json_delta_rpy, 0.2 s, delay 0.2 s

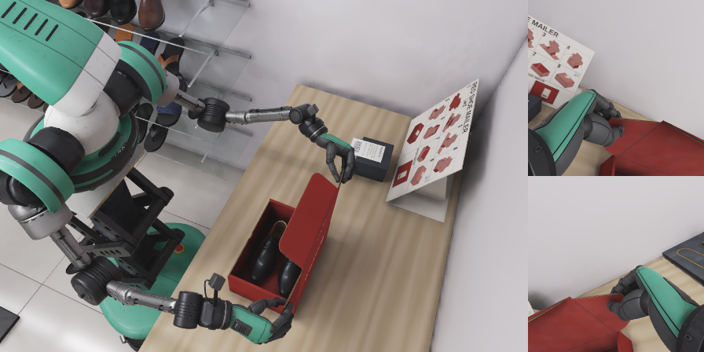R 687 -176 1024, 40 81 -43, 89 -45 0, 1, tips 15 36 124, 21 51 125, 4 54 126, -12 59 122, -28 54 110. L 687 224 1023, 40 -81 -42, -90 -44 0, 1, tips 16 -35 124, 21 -50 125, 4 -53 125, -13 -56 122, -28 -52 109. Base. Camera 774 -507 1952, -25 55 -80, 91 42 1

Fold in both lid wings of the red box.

{"right": {"position": {"x": -13.6, "y": 5.3, "z": -1.0}, "rotation": {"roll": 0.2, "pitch": -0.2, "yaw": -8.4}, "grip": 0.00, "middle": {"middle_x": 0.1, "middle_y": -1.3, "middle_z": -0.4}, "ring": {"ring_x": 0.4, "ring_y": -1.2, "ring_z": -0.6}, "little": {"little_x": 0.3, "little_y": -1.2, "little_z": -0.4}}, "left": {"position": {"x": -13.3, "y": -4.6, "z": 0.1}, "rotation": {"roll": -0.1, "pitch": -0.1, "yaw": 8.7}, "grip": 0.00, "thumb": {"thumb_x": 0.0, "thumb_y": -1.4, "thumb_z": -0.6}, "index": {"index_x": -0.1, "index_y": 1.4, "index_z": -0.7}, "middle": {"middle_x": 0.2, "middle_y": 2.9, "middle_z": -0.6}, "ring": {"ring_x": 0.1, "ring_y": 0.8, "ring_z": -1.3}, "little": {"little_x": 0.7, "little_y": 3.1, "little_z": -0.8}}}
